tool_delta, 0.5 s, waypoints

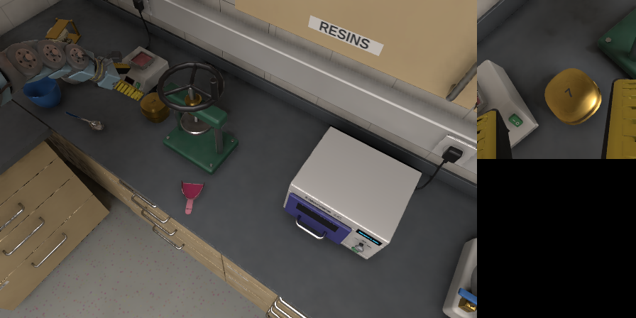R -339 752 754, 52 75 40, 49 11 -86, 92. Base. Camera 928, 0 85 52, 100 0 0

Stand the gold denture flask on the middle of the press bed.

R455517582528498448500 B500500500
